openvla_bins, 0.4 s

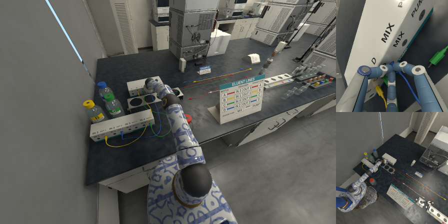R -186 -207 1057, -22 1 97, 24 97 5, 3, tips 0 -7 140, 10 5 143, -10 5 143. Base. Camera 718, 0 -66 -75

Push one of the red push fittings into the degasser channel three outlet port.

133 114 94 105 127 188 53 128 121 131 137 133 132 119 133 132 128 128 128
